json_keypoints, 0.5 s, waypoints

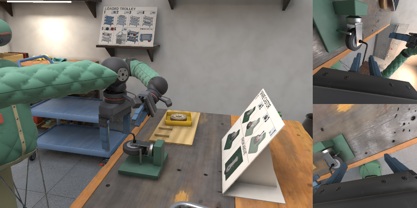R 724 12 191, 0 0 -100, 8 -100 0, 110. L 651 236 155, 1 -87 -50, -6 -50 86, 24. Camera 1207 -606 557, -46 83 -31, 87 49 1
{"right": {"points": [724.4, 11.0, 311.2, 719.1, 76.3, 191.5, 728.9, -53.2, 190.9]}, "left": {"points": [649.1, 340.0, 215.1, 649.4, 225.1, 174.0, 652.0, 247.0, 136.1]}}

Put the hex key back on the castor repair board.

{"right": {"points": [725.5, 8.5, 311.7, 720.5, 73.5, 191.8, 730.3, -56.0, 191.5]}, "left": {"points": [650.1, 292.5, 191.0, 650.2, 177.6, 150.0, 652.8, 199.5, 112.1]}}
